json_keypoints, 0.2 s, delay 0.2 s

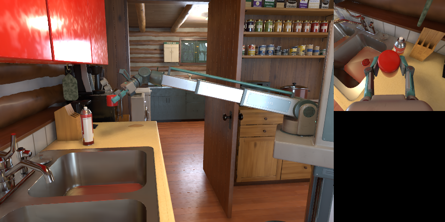R 891 514 1141, 34 79 -50, 92 -39 0, 49. Base. Camera 133 1309 1300, 47 -86 -20, -88 -48 0
{"arm": {"points": [850.4, 418.6, 1201.1, 859.7, 527.4, 1140.6, 922.9, 500.3, 1140.7]}, "base": [0.0, 0.0, 0.000]}

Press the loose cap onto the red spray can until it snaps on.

{"arm": {"points": [853.3, 425.5, 1213.9, 871.3, 531.9, 1153.3, 925.5, 505.6, 1153.4]}, "base": [-0.2, -0.2, 0.000]}
